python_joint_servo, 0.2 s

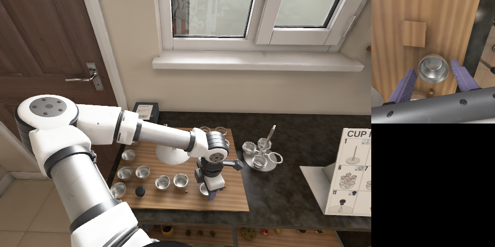R joints -33 106 106 136 91 68 -13, 522 -173 48, 0 0 -100, -100 -3 0, 64. Torso joints 639. Base. Head -15 43. Camera 250 -22 636, 71 -19 -68, -26 -97 0
arm.servo_j([-0.572, 1.843, 1.850, 2.377, 1.580, 1.186, -0.228])
arm.gripper.move(0.064)
torso.move(0.639)
base.move(0.000, 0.000, 0.000)
head.move(-0.263, 0.749)

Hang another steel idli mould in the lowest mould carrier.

arm.servo_j([-0.571, 1.842, 1.853, 2.377, 1.584, 1.186, -0.229])
arm.gripper.move(0.044)
